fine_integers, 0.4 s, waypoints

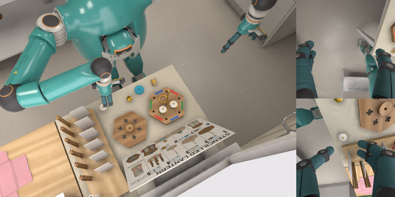R 321 -170 1014, -3 -16 -99, 98 -20 0, 50, tips 0 -34 145, 12 33 147, -12 33 146. L 416 433 1107, 0 0 -100, 0 -100 0, 126, tips 0 75 145, 12 -74 147, -12 -74 147. Base. Camera 733 -149 1885, -33 15 -93, 47 88 -3
32132,-17016,101409,23483,19201,-1878,4973,0,-3391,14513,1152,3322,14661,-1151,3263,14647,41622,43274,110679,-31402,15,48,12610,0,7515,14544,1152,-7407,14654,-1151,-7407,14654,0,0,0

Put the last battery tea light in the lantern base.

30159,-20724,94451,22776,19949,-1979,5005,0,-3428,14515,1152,3355,14667,-1151,3335,14637,41627,43254,110684,-31386,16,52,12610,0,7516,14543,1151,-7410,14652,-1151,-7410,14652,-14,13,-1
